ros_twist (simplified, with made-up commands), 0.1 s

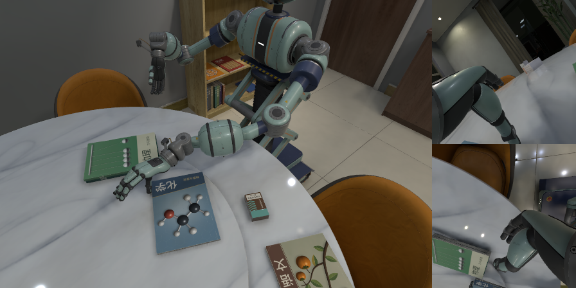R 572 -191 126, 64 73 -24, -16 -18 -97, 41, tips 15 19 124, 21 75 125, 4 75 125, -12 75 121. L 862 214 54, 66 9 -75, -74 -10 -67, 96, tips 12 16 121, 21 -106 124, 4 -106 125, -13 -107 122. Camera 944 739 716, -44 -57 -70, -79 61 0

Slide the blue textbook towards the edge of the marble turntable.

right_twist: {linear: {x: 0.000, y: 0.000, z: 0.000}, angular: {x: 0.00, y: 0.00, z: 0.00}}
right_gripper: {position: 0.041}
right_thumb: {thumb_x: 0.000, thumb_y: 0.000, thumb_z: 0.000}
right_index: {index_x: 0.000, index_y: 0.000, index_z: 0.000}
right_middle: {middle_x: 0.000, middle_y: 0.000, middle_z: 0.000}
right_ring: {ring_x: 0.000, ring_y: 0.000, ring_z: 0.000}
left_twist: {linear: {x: -0.075, y: 0.016, z: 0.002}, angular: {x: 0.00, y: 0.00, z: 0.00}}
left_gripper: {position: 0.096}
left_thumb: {thumb_x: 0.000, thumb_y: 0.000, thumb_z: 0.000}
left_index: {index_x: 0.000, index_y: 0.000, index_z: 0.000}
left_middle: {middle_x: 0.000, middle_y: 0.000, middle_z: 0.000}
left_ring: {ring_x: 0.000, ring_y: 0.000, ring_z: 0.000}
